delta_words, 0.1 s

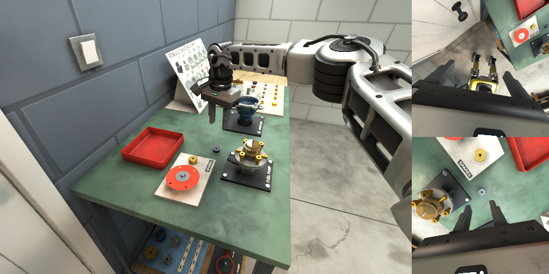R 42 330 536, 0 100 0, -76 0 65, 41. L -267 2 163, 0 100 0, 91 0 42, 110. Base. Head -25 36. Camera 459, 0 59 81, 100 0 0

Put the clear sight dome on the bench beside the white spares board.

R right 22 up 23 near 22 ccw 4 open 8 L right 0 B500500500
